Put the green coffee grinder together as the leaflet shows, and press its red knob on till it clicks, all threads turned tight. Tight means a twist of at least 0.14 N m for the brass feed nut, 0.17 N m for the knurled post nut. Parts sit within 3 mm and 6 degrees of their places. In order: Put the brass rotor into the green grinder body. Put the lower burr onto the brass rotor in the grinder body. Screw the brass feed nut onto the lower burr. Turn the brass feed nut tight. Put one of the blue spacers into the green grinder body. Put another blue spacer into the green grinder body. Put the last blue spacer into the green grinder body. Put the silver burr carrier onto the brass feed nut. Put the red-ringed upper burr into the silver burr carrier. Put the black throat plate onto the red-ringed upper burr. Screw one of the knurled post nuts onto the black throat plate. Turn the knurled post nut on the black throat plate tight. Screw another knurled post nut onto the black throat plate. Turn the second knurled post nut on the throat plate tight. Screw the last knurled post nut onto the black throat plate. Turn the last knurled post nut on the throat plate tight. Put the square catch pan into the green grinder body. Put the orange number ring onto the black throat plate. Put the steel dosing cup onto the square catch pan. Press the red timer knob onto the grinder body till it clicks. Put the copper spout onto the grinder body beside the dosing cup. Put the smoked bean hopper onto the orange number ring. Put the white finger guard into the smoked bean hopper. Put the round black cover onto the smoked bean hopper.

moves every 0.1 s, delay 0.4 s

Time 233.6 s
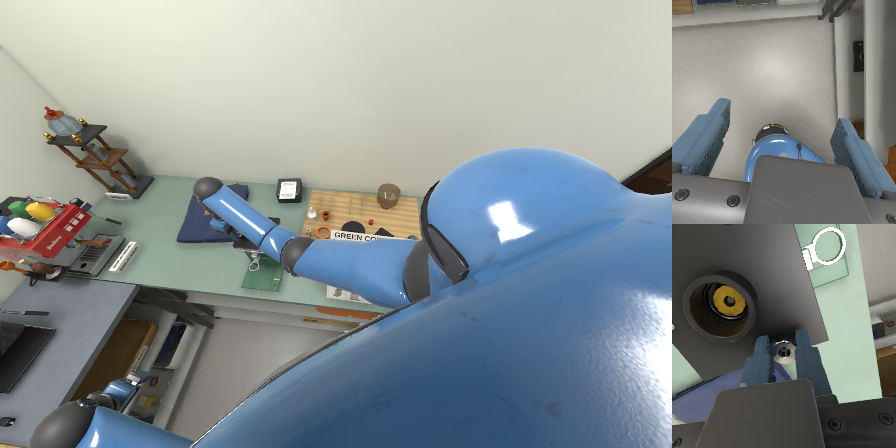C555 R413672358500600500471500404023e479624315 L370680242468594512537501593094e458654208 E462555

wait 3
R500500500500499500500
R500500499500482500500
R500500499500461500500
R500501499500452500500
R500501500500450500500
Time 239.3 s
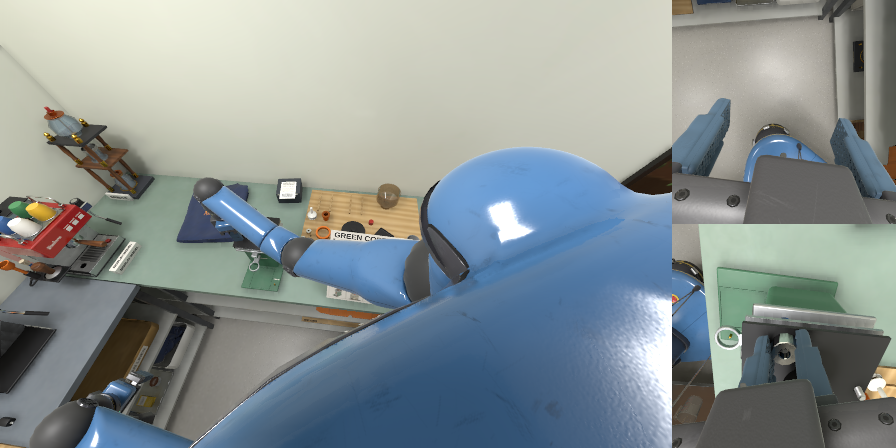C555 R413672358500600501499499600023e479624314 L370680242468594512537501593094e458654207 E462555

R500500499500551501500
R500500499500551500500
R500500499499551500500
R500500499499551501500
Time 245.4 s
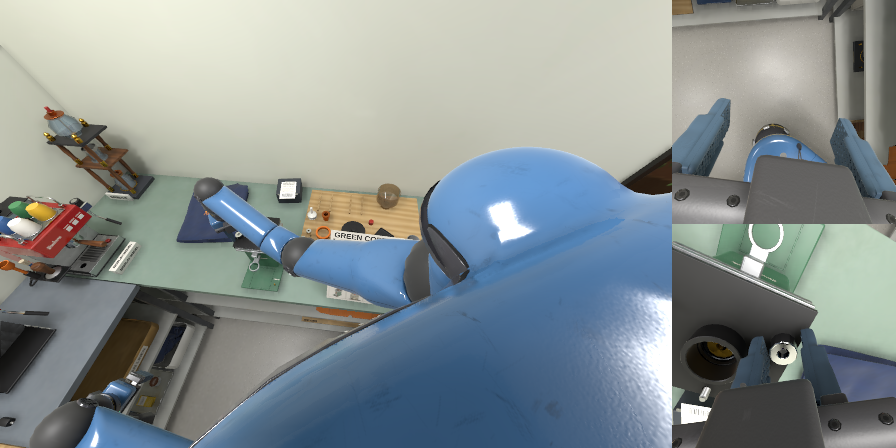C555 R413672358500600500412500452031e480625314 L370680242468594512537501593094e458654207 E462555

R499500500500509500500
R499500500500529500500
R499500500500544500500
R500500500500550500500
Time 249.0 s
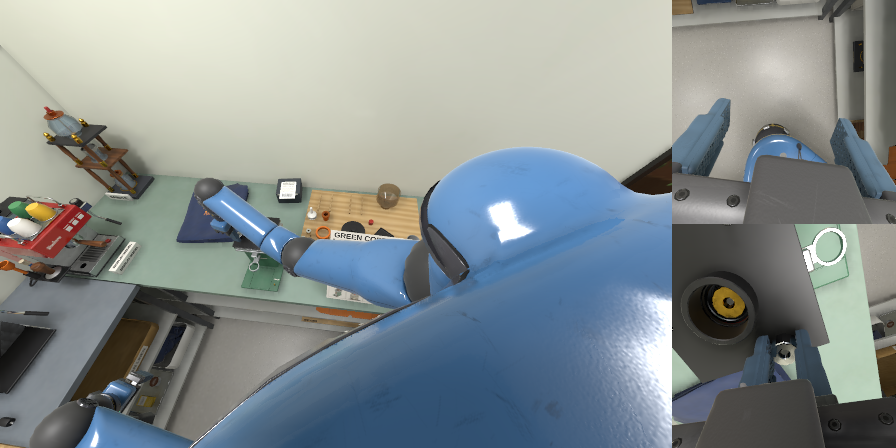C555 R413672358500600500472500404022e479625315 L370680242468594512537501593094e458654207 E462555

R500500500500498500500
R500499500500482500500
R501499501500462500500
R501500500500452500500
R500500500500449500500
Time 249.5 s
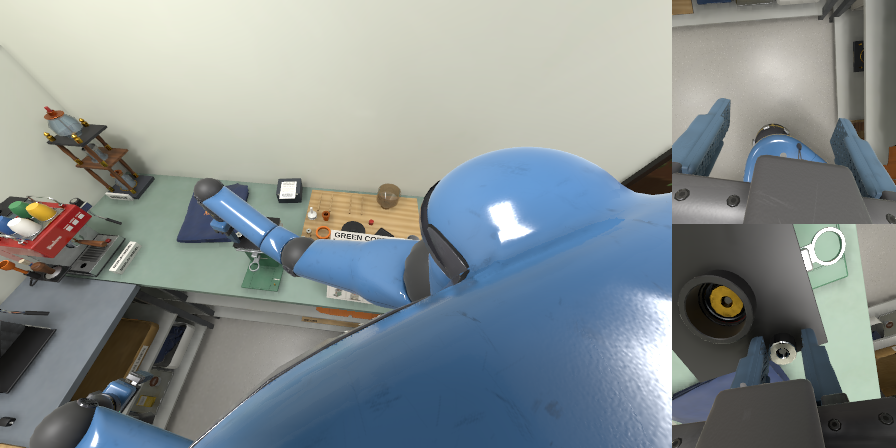C555 R413673358500600500473500404031e479624315 L371680242468594512537501593094e459654208 E462555

R500500500500449500500
R500499500500449500500
R500499500500449500500
R500499500500449500500
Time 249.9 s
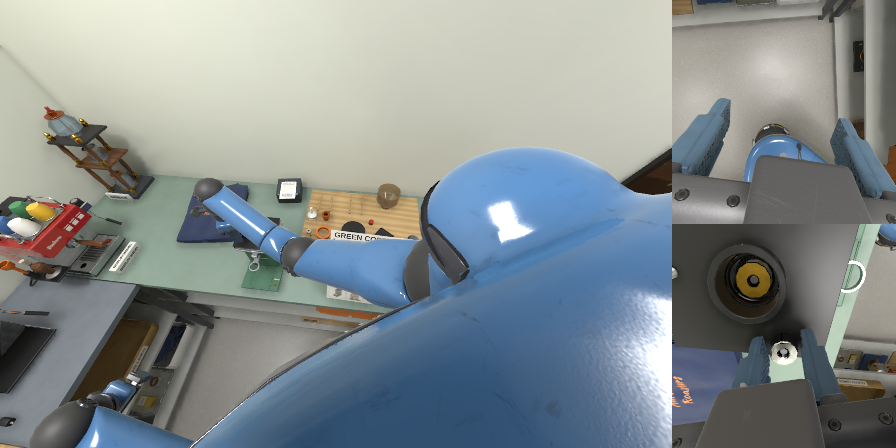C555 R413673358500600500539500408031e479624315 L370680242468594512537501593094e458654207 E462555

R500500500500449500500
R500500500500449500500
R500500500500449500500
R500500500500449500500
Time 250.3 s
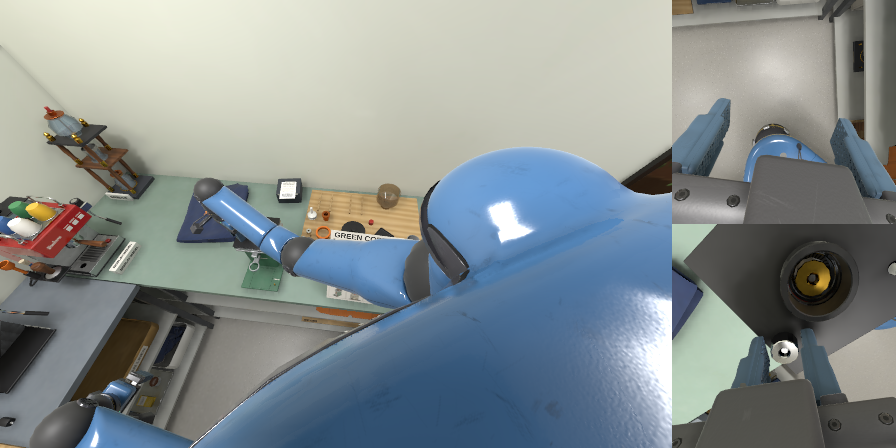C555 R413672358500600500592500462031e479624315 L371680242468594512537501593094e459654208 E462555

R501500500500449500500
R501499500500449500500
R500499500500449500500
R500500500500449500500
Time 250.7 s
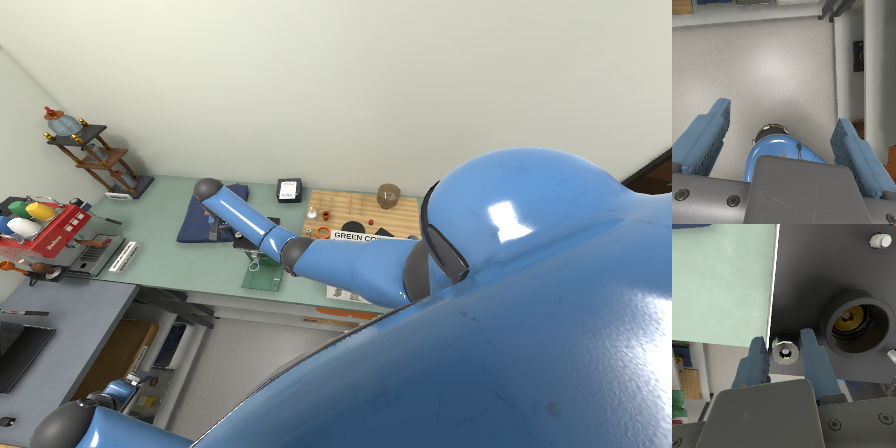C555 R413672358500600500592500539031e479624315 L370680242468594512537501593094e458654207 E462555

R500500499501449500500
R500500499501449500500
R500500500500449500500
R500500500500449500500
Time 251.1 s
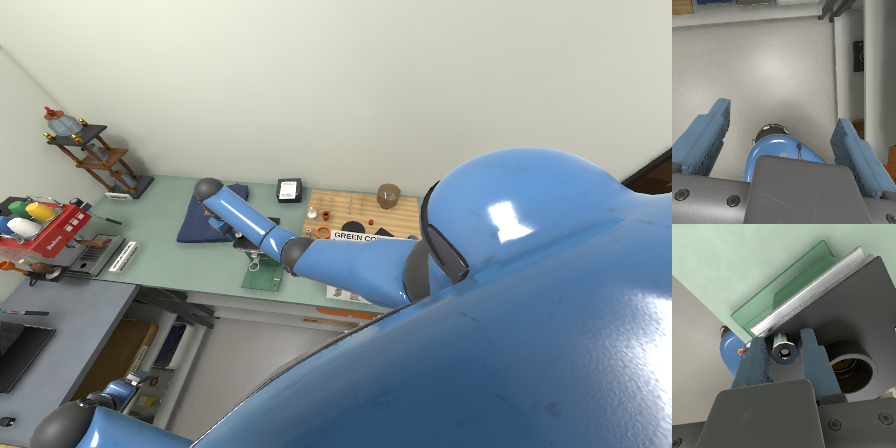C555 R413672358500600500538500593031e479624315 L370680242468594512537501593094e458654207 E462555

R500499500500449500500
R501499500500449500500
R501500500500449500500
R500500500501449500500
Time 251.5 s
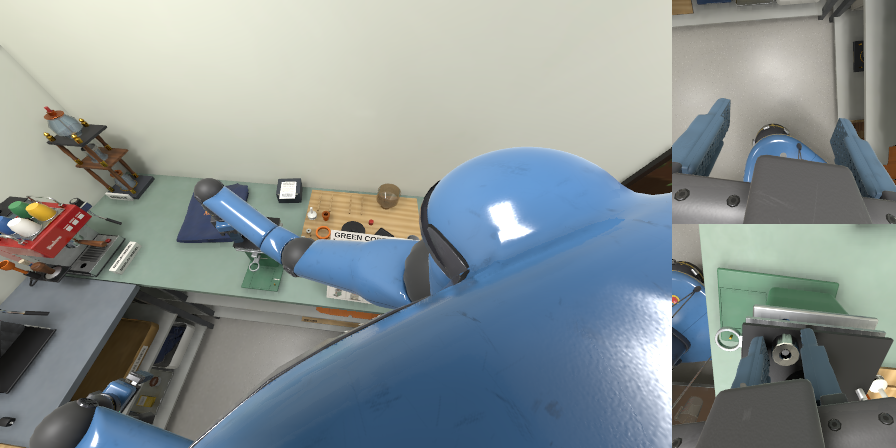C555 R413673358500600500461500592031e480625315 L370680242468594512537501593094e458654208 E462555

R500500500501449500500
R500500499500449500500
R500500499500449500500
R500499500500451500500
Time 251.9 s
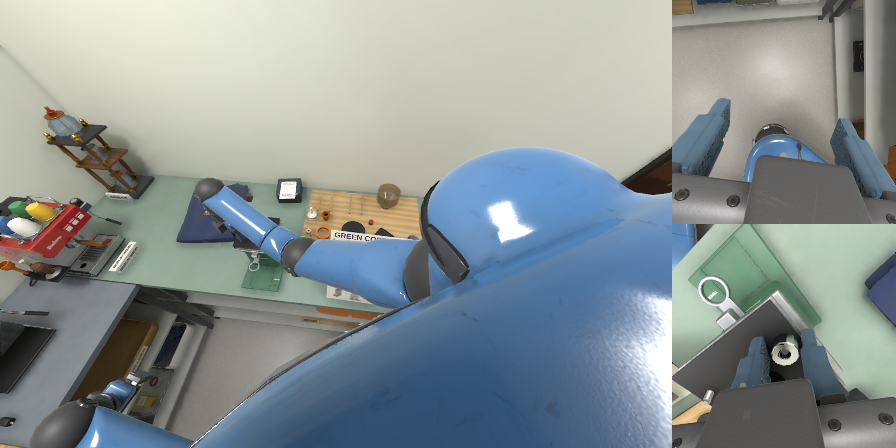C555 R413672358500600500407500538031e480625314 L370680242468594512537501593094e458654207 E462555

R500499500500467500500
R500499500500487500500
hold
R500500500500500500482
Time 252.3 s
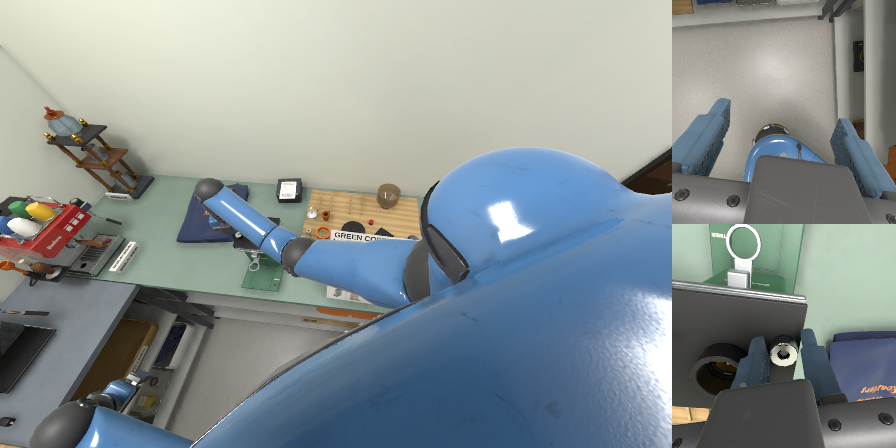C555 R413673358500600500407500462031e480625315 L370680242468594512537501593094e458654207 E462555

hold
hold
hold
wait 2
R500500500500502500500
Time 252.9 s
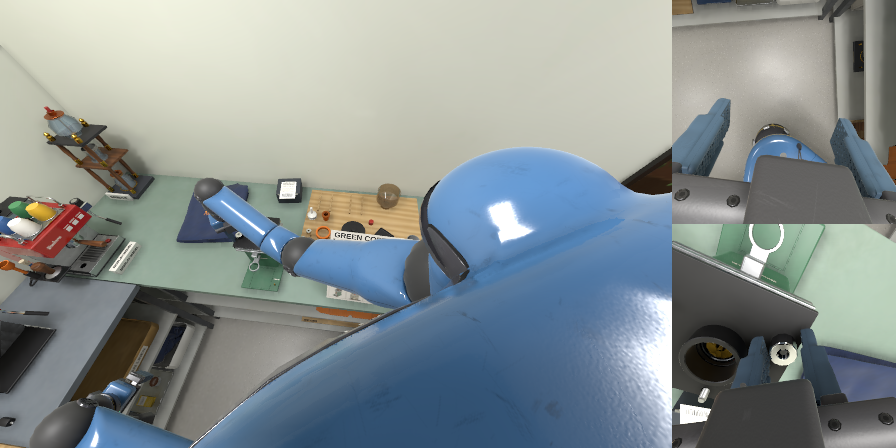C555 R413672358500600500412500452031e479624315 L370680242468594512537501593094e458654207 E462555

R500500500500518500500
R500500500500538500500
R500500499500548500500
R500500499500551500500
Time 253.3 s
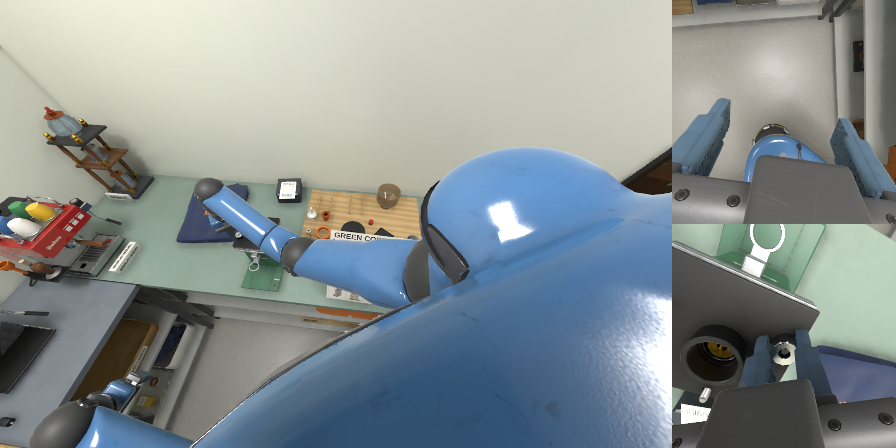C555 R413672358500600500412500452022e479624315 L370680242468594512537501593094e458654207 E462555

R500500499500551500500
R500500499500551500500
R500500500500551500500
R500500500500551500500
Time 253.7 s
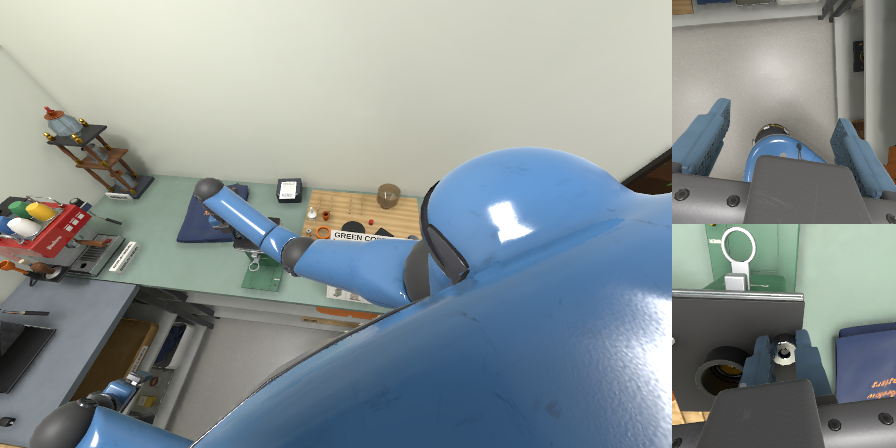C555 R413672358500600500400500508022e480625314 L370680242468594512537501593094e458654207 E462555

R500500500500551500500
R500500499500551500500
R500500499500551500500
R500500499500551500500
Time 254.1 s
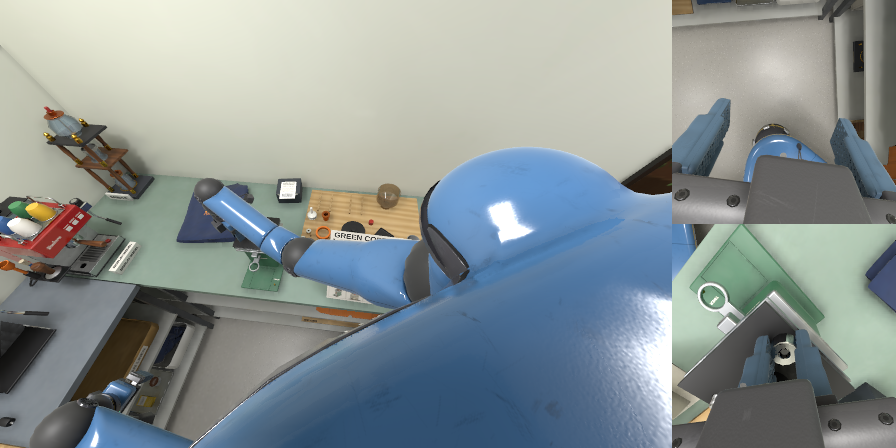C555 R413673358500600500435500576022e479625315 L370680242468594512537501593094e458654207 E462555

R500500499500551500500
R500500499500551500500
R500500499500551500500
R500500499500552500500
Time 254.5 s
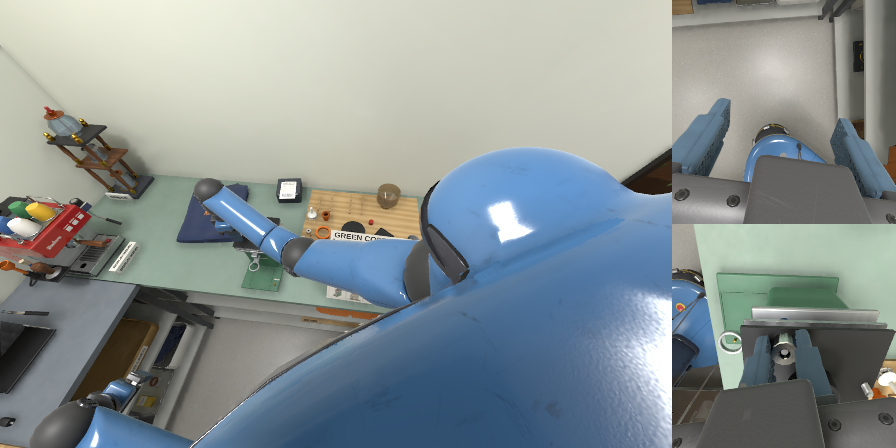C555 R413673358500600500508500600022e479624314 L370680242468594512537501593094e458654207 E462555

R500500499500551500500
R500500499500551500500
R500500499500551500500
R500500499500551500500
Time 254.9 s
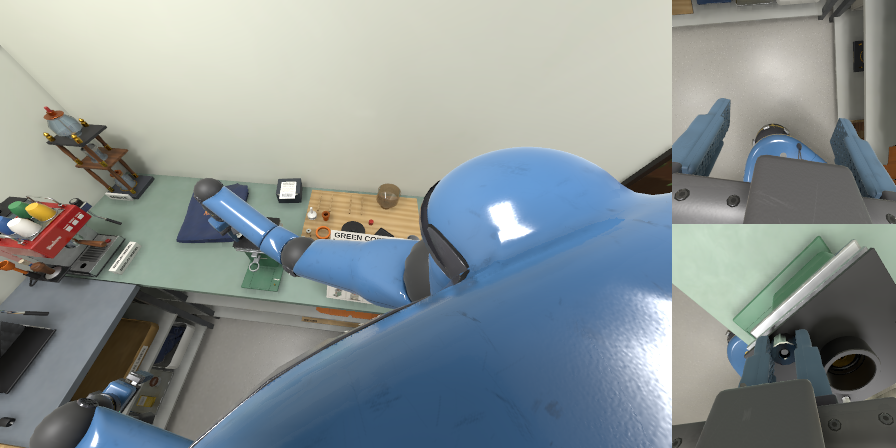C555 R413673358501600500576500565022e479624314 L370680242468594512537501593094e458654207 E462555

R500500499500551501500
R500500499500551501500
R500500499500551500500
R500500499500551500500
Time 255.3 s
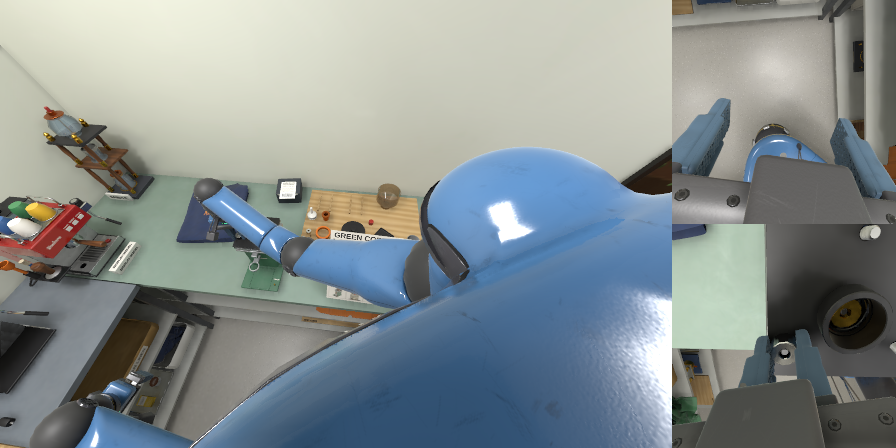C555 R413673358501600500600499492022e479624315 L370680242468594512537501593094e458654207 E462555

R500500499500551500500
R500500499500551500500
R500500499500551500500
R500500499500550500500
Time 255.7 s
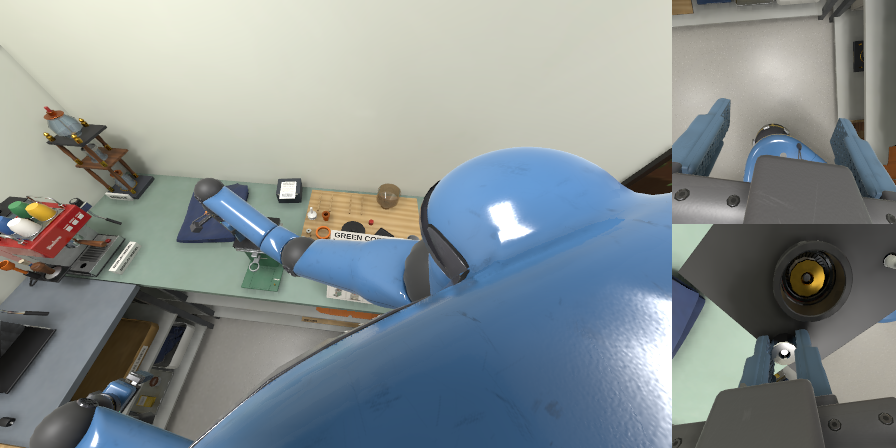C555 R413673358500600500565500424022e479624315 L370680242468594512537501593094e458654207 E462555

R500500499500534500500
R500500499500513500500
hold
hold
